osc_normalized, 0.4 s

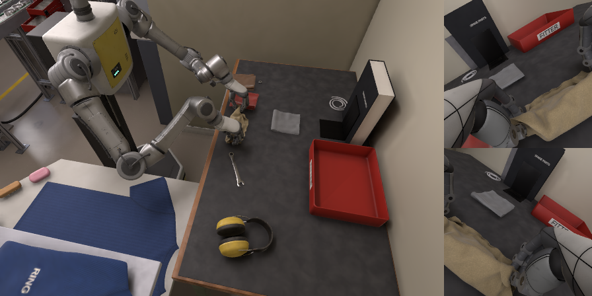R 660 -159 967, 2 9 -100, 100 7 3, 0, tips 18 49 132, 25 64 135, 7 63 135, -11 59 131. L 657 32 963, 2 -14 -99, -100 8 -3, 0, tips 18 -47 132, 25 -62 135, 7 -61 135, -11 -57 131. Base. Camera 761 -887 1820, -12 61 -78, 98 19 -1

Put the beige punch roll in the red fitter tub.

[0.004, 0.003, 0.041, 0.000, 0.000, 0.000, 1.00, 0.000, 0.000, 0.000, 0.000, 0.000, 0.000, 0.000, 0.000, 0.000, 0.000, 0.000, 0.000, 0.004, 0.001, 0.036, 0.000, 0.000, 0.000, 1.00, 0.000, 0.000, 0.000, 0.000, 0.000, 0.000, 0.000, 0.000, 0.000, 0.000, 0.000, 0.000, 0.000, 0.000, 0.000]
